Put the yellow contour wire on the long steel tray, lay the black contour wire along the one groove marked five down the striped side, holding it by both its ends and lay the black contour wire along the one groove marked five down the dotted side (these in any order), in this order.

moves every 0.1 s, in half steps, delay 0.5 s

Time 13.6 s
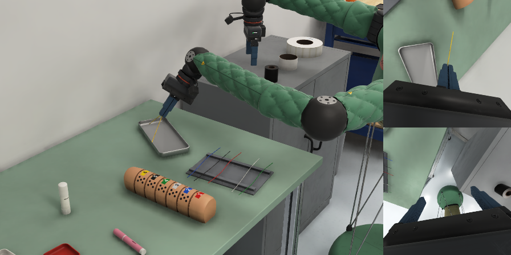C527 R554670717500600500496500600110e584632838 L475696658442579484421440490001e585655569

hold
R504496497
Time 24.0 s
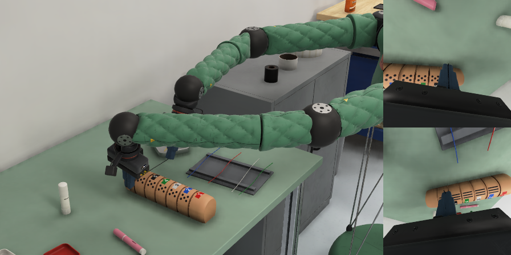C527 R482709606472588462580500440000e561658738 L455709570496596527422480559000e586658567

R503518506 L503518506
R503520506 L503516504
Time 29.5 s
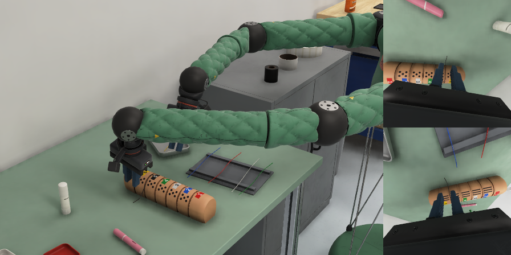C527 R486704611472588462580500440018e560656746 L458703565495596528422479559018e589655563

hold
hold
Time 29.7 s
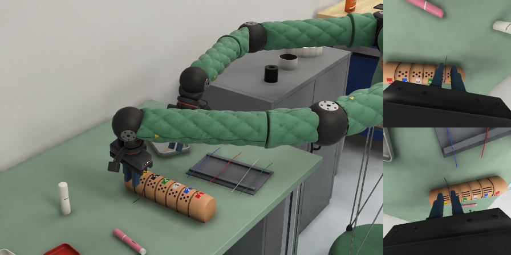C527 R486704611472588462580500440018e560656746 L458703565495596528422479559018e589655563

hold
hold
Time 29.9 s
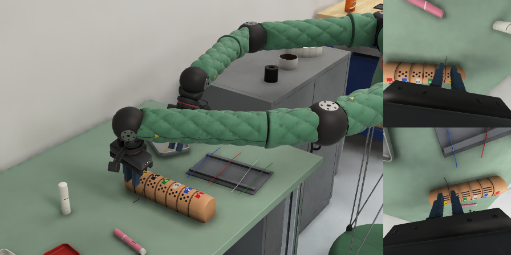C527 R486704611472588462580500440018e560656746 L458703565495596528422479559018e589655563

done
